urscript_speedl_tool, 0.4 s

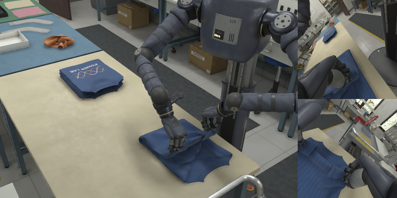R 118 878 1022, 0 100 0, 61 0 -80, 2, tips 15 34 125, 22 52 126, 2 50 127, -13 47 122, -28 49 109. L 280 878 1147, 0 100 0, 61 0 -80, 0, tips 14 -37 125, 21 -54 126, 1 -51 126, -13 -47 122, -27 -49 109. Base. Camera 1783, 0 54 84, 100 0 0

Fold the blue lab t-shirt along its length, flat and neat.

speedl(in_tool([0.001, 0.020, 0.028, 0.00, 0.00, 0.00]), a=5) # right
rq_move(255) # right
set_thumb([0.000, 0.000, 0.000]) # right
set_index([0.000, 0.000, 0.000]) # right
set_middle([0.000, 0.000, 0.000]) # right
set_ring([0.000, 0.000, 0.000]) # right
set_little([0.000, 0.000, 0.000]) # right
speedl(in_tool([0.000, 0.021, 0.026, 0.00, 0.00, 0.02]), a=5) # left
rq_move(255) # left
set_thumb([0.000, 0.000, 0.000]) # left
set_index([0.000, 0.000, 0.000]) # left
set_middle([0.000, 0.000, 0.000]) # left
set_ring([0.000, 0.000, 0.000]) # left
set_little([0.000, 0.000, 0.000]) # left
set_base([0.000, 0.000, 0.000])
